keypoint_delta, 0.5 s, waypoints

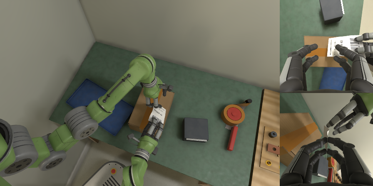R 18 831 244, 37 24 90, 47 -88 4, 0, tips 18 -2 146, 18 9 146, -18 6 145, -18 -6 145. L 34 808 348, 24 97 -9, -36 0 -93, 46, tips 18 31 147, 18 -31 146, -18 -31 147, -18 30 146. Base. Camera 1901, -6 90 43, 100 6 0

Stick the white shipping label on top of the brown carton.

R500500500t500513493i500481490m500483492r500516492 L468500519502500503499500495t500501500i500500500m500500500r500501501 B500500500
